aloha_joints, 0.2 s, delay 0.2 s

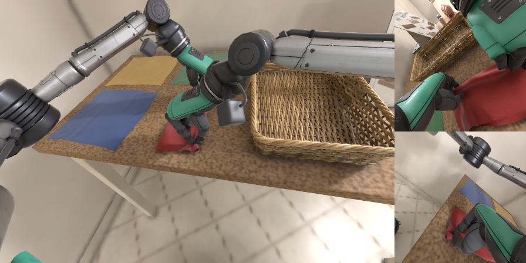R joints 116 15 -90 97 109 -49 -21, 442 175 817, -2 10 -99, -14 98 11, 3, tips 15 22 124, 19 37 120, 7 44 63, -10 41 57, -21 41 52. L joints 103 51 -71 86 107 -81 -48, 601 195 817, -1 10 -99, -15 98 10, 0, tips 16 -53 120, 15 -76 125, 6 -44 70, -10 -41 62, -21 -40 56. Torso joints 82. Base. Head 22 28. Camera 241 33 1097, 59 33 -73, 35 -93 -14
[1.806, 0.896, -1.240, 1.497, 1.866, -1.410, -0.835, 0.00, 0.016, -0.053, 0.120, 0.015, -0.076, 0.125, 0.006, -0.044, 0.070, -0.010, -0.041, 0.062, -0.021, -0.040, 0.056, 2.026, 0.255, -1.579, 1.692, 1.900, -0.859, -0.366, 0.04, 0.015, 0.022, 0.124, 0.019, 0.037, 0.120, 0.007, 0.044, 0.063, -0.010, 0.041, 0.057, -0.021, 0.041, 0.052, 0.082, 0.000, 0.000, 0.000, 0.386, 0.488]

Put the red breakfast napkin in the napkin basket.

[1.807, 0.896, -1.246, 1.493, 1.857, -1.419, -0.837, 0.00, 0.016, -0.055, 0.120, 0.016, -0.068, 0.123, 0.006, -0.044, 0.065, -0.010, -0.041, 0.058, -0.021, -0.040, 0.053, 2.013, 0.248, -1.582, 1.687, 1.895, -0.843, -0.371, 0.00, 0.016, 0.035, 0.122, 0.019, 0.036, 0.120, 0.007, 0.045, 0.063, -0.010, 0.043, 0.056, -0.022, 0.042, 0.051, 0.082, 0.000, 0.000, 0.000, 0.385, 0.488]
